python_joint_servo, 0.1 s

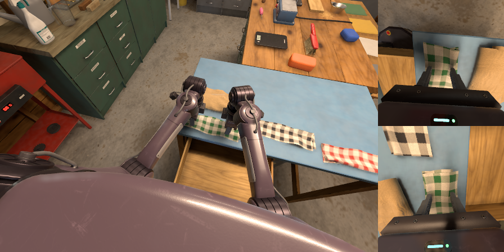R joints 18 -7 -19 86 -4 -105 -66, 513 -58 911, 0 -1 -100, -100 1 0, 46. L joints 17 -2 -19 89 13 -106 -85, 517 105 910, 0 -1 -100, 100 -1 0, 46. Torso joints 821. Base. Camera 121 19 1516, 50 14 -86, 27 -96 0
right.servo_j([0.314, -0.125, -0.325, 1.504, -0.075, -1.839, -1.146])
right.gripper.move(0.046)
left.servo_j([0.299, -0.041, -0.330, 1.551, 0.233, -1.846, -1.477])
left.gripper.move(0.046)
torso.move(0.821)
base.move(0.000, 0.000, 0.000)

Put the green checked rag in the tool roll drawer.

right.servo_j([0.313, -0.124, -0.325, 1.491, -0.075, -1.827, -1.146])
left.servo_j([0.298, -0.043, -0.327, 1.539, 0.232, -1.834, -1.478])
